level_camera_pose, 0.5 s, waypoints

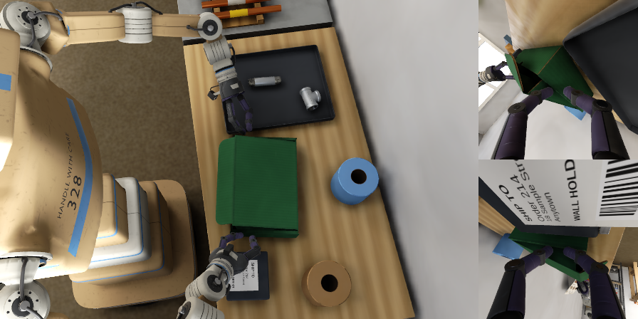R 28 1094 174, 38 71 59, -92 24 30, 16, tips 0 -17 146, 0 16 146. L 31 1110 495, 35 44 -83, 54 63 56, 16, tips 0 17 146, 0 -16 146. Base. Camera 1181, 1 94 34, 100 -1 0
R507774293538571559408524530016t500500500i500500500 L508777374535544417554563556016t500500500i500500500 B500500500

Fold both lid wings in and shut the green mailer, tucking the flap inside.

R508770296539571559408526530016i500501500 L508774371535544417554563556016t500501500
